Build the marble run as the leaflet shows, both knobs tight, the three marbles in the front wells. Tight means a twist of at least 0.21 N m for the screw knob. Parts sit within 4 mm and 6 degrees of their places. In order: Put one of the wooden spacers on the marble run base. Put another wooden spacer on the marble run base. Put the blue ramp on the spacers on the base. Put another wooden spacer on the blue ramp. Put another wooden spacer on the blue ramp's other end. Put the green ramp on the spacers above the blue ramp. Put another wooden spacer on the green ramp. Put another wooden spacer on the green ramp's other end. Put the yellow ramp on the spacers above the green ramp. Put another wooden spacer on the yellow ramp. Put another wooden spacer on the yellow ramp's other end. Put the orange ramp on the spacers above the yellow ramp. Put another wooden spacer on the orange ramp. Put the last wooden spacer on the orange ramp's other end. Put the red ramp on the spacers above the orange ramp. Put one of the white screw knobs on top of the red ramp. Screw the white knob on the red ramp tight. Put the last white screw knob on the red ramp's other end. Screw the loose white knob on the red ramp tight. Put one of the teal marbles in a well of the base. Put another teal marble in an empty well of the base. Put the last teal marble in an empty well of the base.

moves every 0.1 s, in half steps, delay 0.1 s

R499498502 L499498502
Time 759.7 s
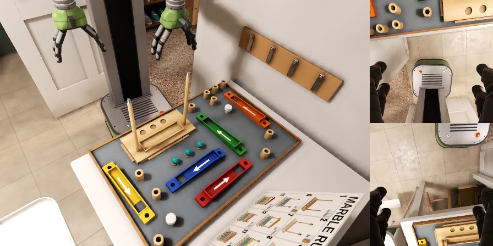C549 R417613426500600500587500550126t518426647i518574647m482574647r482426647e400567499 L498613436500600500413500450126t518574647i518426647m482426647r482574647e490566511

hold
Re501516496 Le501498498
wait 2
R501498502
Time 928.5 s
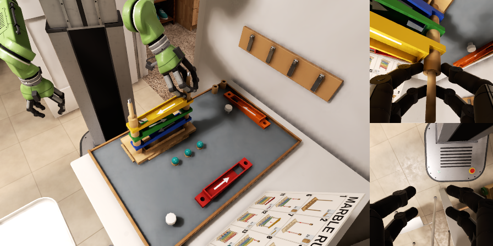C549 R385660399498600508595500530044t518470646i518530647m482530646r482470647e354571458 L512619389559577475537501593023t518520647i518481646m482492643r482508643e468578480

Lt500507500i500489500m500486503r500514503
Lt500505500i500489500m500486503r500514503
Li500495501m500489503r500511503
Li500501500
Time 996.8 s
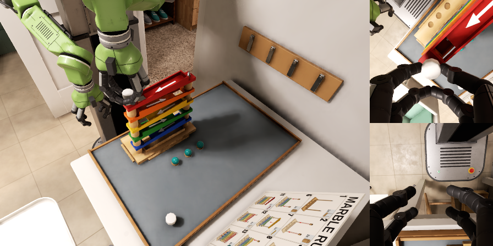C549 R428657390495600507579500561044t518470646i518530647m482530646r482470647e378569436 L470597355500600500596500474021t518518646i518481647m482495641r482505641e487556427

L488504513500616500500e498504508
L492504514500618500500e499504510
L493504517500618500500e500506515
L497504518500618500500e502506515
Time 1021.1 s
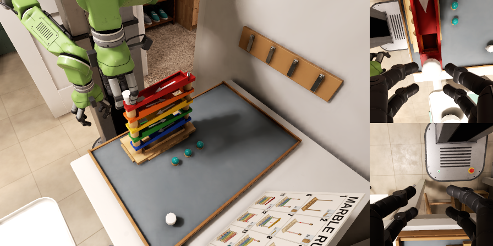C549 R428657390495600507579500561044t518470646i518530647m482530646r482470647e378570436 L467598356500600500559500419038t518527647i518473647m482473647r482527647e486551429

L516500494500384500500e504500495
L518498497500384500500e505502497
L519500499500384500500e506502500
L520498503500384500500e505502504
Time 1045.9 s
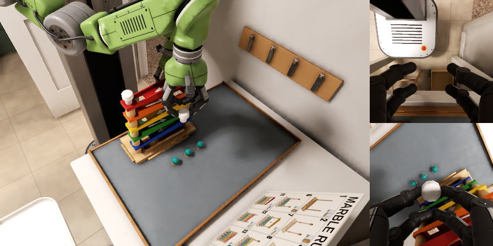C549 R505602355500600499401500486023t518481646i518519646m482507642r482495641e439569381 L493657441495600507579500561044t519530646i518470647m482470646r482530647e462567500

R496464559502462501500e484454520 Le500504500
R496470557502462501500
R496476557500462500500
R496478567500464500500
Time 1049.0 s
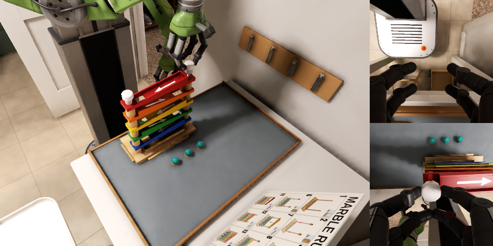C549 R507595392499600500421500439023t518481646i518519646m482507642r482495641e435559393 L493657441495600507579500561044t519530646i518470647m482470646r482530647e461568500

R498512499
R498512499
R498508499
R498500499
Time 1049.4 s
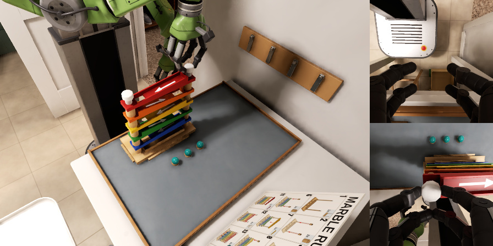C549 R507598393500600500421500439023t518481646i518520646m482507642r482495641e435561393 L493657441495600507579500561044t519530646i518470647m482470646r482530647e461568500

hold
R499500498
hold
hold
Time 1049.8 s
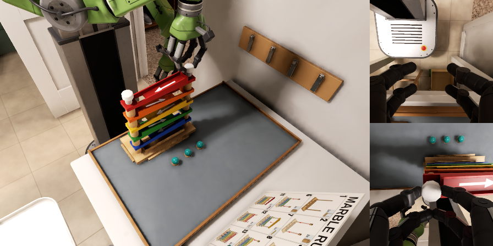C549 R507598393499600500421500439023t518481646i518520646m482507642r482495641e435561393 L493657441495600507579500561044t519530646i518470647m482470646r482530647e461568500

hold
R499500498500508500500
R504500501500548500500t500524489i500468485m500483491r500516491e498482499 Le500502500
R510500503498592499500t501534481i500456473m500470480r500529480e498466501 Le500504500
R513500499498614499500t501534480i500455471m500470479r500529479
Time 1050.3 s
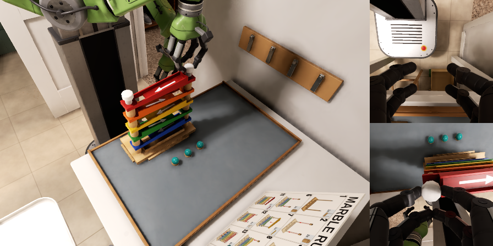C549 R507598393499600500413500451022t518481646i518519646m482507642r482496641e435559393 L493657441495600507579500561044t519530646i518470647m482470646r482530647e461568500

R514500496501618498500t501535480i500455471m500470479r500530479
R513500491501618498500t500535480r500529479
R511500489500620500500e509490498
R508500486500620500500e511498497
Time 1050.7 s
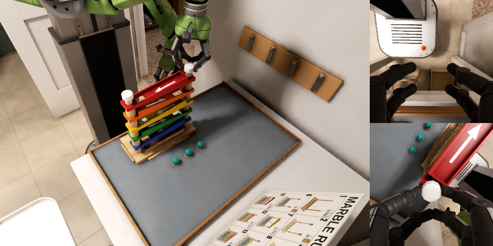C549 R511598393500600500406500533021t519482646i518519646m482506641r482497641e436553393 L493657442495600507579500561044t519530646i518470647m482470646r482530647e461568500

R507500483500618500500e509500496
R503502482500618500500e505498495
R499502481500620500500e504498495
R495500482500620500500e501502496
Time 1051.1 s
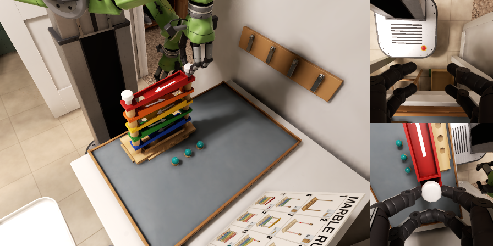C549 R513598390500600500465500594021t518482646i518519646m482506641r482497641e438552392 L493657441495600507579500561044t519530646i518470647m482470646r482530647e461568500

R491500481500618500500e497502497
R486502484500618500500e495502496
R483502485499618502500e492504498
R482502489499618502500e490504497
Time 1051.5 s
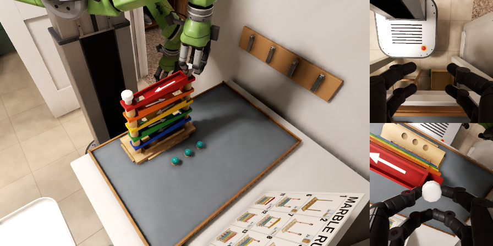C549 R513598387501600500550499586021t518483646i518520646m482506641r482497641e437552391 L493657441495600507579500561044t519530646i518470647m482470646r482530647e461568500

R479500492500618500500e488504499
R478500496500618500500e485506500
R480500498500618500500e485508500 Le500496500
R481500503500618500500e487506503
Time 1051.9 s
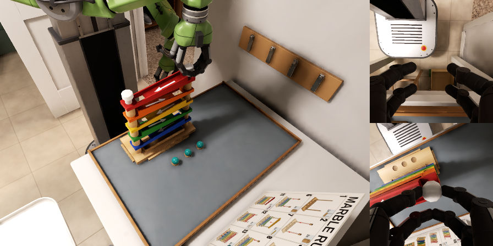C549 R510598385500600500599500517021t518483646i518520646m482506641r482497641e435553391 L493657441495600507579500561044t519530646i518470647m482470646r482530647e461568500

R481500507499618502500e485506502
R483500510499618502500e489506503
R486500513500616500500t500526487i500462480m500476485r500523485e491504504
R490500514500616500500t500509497i500486496m500491496r500508496e491500504
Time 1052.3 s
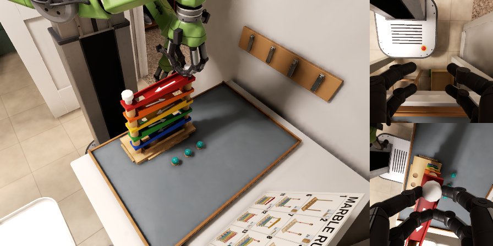C549 R506598386500600500575500434021t518483646i518520646m482506641r482497641e432555392 L493657441495600507579500561044t519530646i518470647m482470646r482530647e461568500

R494500515502618501500t500499500i500500501m500500501r500500501e495500503
R498500516502618501500t500499500i500501500m500501500r500499500e499498504
R501502513500602500500t500499499i500502499m500501499r500499499e499498504
R499500502500522500500t500499499i500502499m500501499r500499499e498502499
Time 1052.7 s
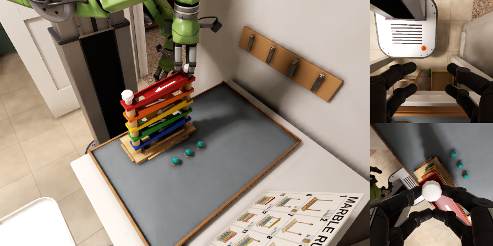C549 R505598390500600500498500400026t518480646i518522647m482508643r482495642e431555392 L493657441495600507579500561044t519530646i518470647m482470646r482530647e461568500

R496500491500434500500t500495500i500505500m500508501r500492501
R499498483500394500500t500492500i500507500m500514503r500484503
R501498482500386500500t500494501i500504500m500514504r500483504
R504500485500386500500t500498501i500501500m500511503r500487504e509506496
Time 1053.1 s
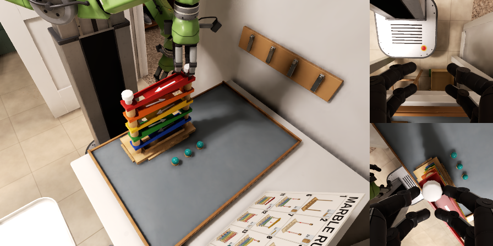C549 R505598389500600500523500403035t518475646i518526646m482515643r482488643e431557392 L493657441495600507579500561044t519530646i518470647m482470646r482530647e461568500

R508500488500384500500r500492502e509500496
R511500489500384500500m500504501r500496501e511496497
R513500491500386500500e515496498
R514498496500386500500e515496498
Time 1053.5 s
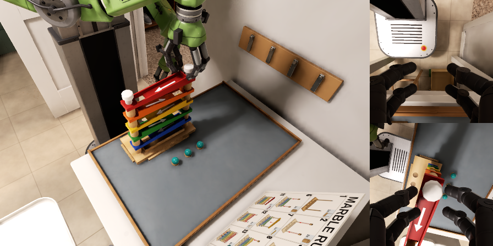C549 R507598386500600500589500454038t518473647i518527646m482525646r482474646e433557391 L493657441495600507579500561044t519530646i518470647m482470646r482530647e461568500

R515498498500386500500e516496500
R514498502500386500500e515494500
R513500506500386500500e512498501
R512500508501386498500e512500501
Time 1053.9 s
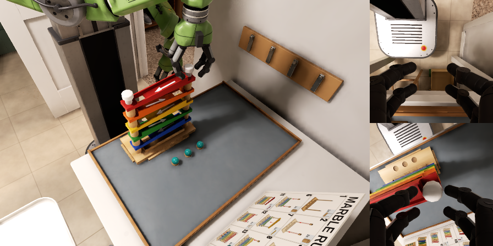C549 R510598385500600500593500537038t518473647i518527646m482526647r482474646e437556391 L493657441495600507579500561044t519530646i518470647m482470646r482530647e461568500

R509500511500386500500e510500503
R506498514500386500500e505500504
R504498516500384500500e503500503
R501500517500386500500e499500504
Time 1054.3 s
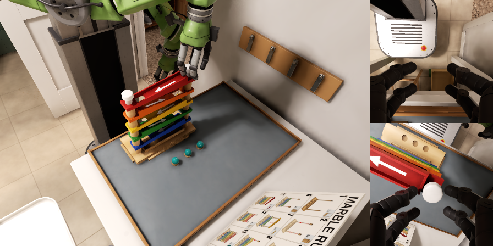C549 R513598388500600500533500594038t518473647i518527646m482526647r482474646e439556392 L493657441495600507579500561044t519530646i518470647m482470646r482530647e461568500

R498500516501386498500e496500505
R494500515501386498500e493502504
R490498514500386500500e491502504
R486498513500386500500e491502504
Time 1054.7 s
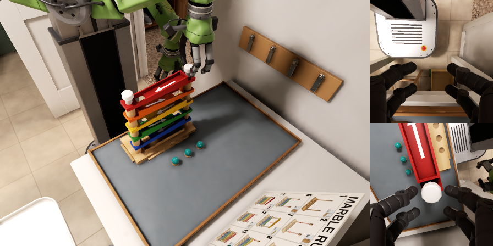C549 R513598391500600500450500587038t518473647i518527646m482526647r482474646e438556393 L493657441495600507579500561044t519530646i518470647m482470646r482530647e461568500

R485500510500386500500e487500503
R482500505500384500500e485502502
R481500501500386500500e484504500
R480500498500386500500e484504500
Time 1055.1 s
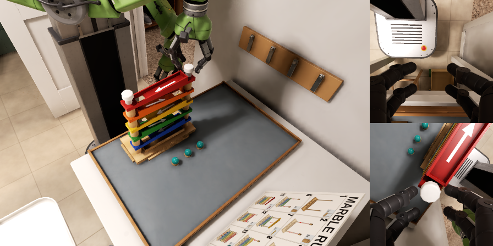C549 R510598393500600500402500519038t518473647i518527646m482526647r482474646e436556393 L493657441495600507579500561044t519530646i518470647m482470646r482530647e461568500

R483498495500386500500t500504500i500498500m500497500r500502500
R484500491500386500500t500509500i500492500m500492500r500508500
R486500490500394500500t500513500i500488500m500488500r500511500
R492500492500432500500t500502500i500488500m500489500r500511500
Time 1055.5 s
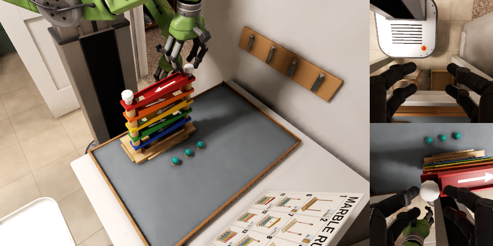C549 R506598393500600500421500439032t518477647i518525646m482524647r482476646e433559393 L493657441495600507579500561044t519530646i518470647m482470646r482530647e461568500

R495500495t500505497i500497498m500496498r500503498
Rt500517492i500479490m500482490r500518491
R498500499500500500500t500530485i500465479m500468480r500531481
Rt500534481i500459474m500465476r500535477
